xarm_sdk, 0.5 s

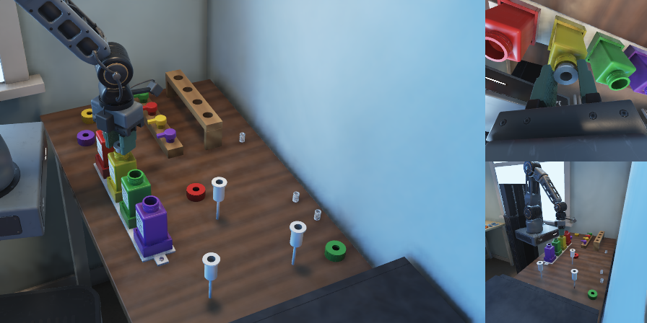R 349 29 903, 1 0 -100, 70 -71 1, 31. Base. Camera 338 -1093 1728, 19 76 -62, 98 -21 5
arm.set_servo_cartesian([348.6, 28.6, 902.6, 179.6, -0.2, 44.7])
arm.set_gripper_position(280)
base.move(0.0, 0.0, 0.0)

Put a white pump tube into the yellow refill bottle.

arm.set_servo_cartesian([348.9, 27.8, 897.6, 179.6, -0.3, 44.7])
arm.set_gripper_position(415)
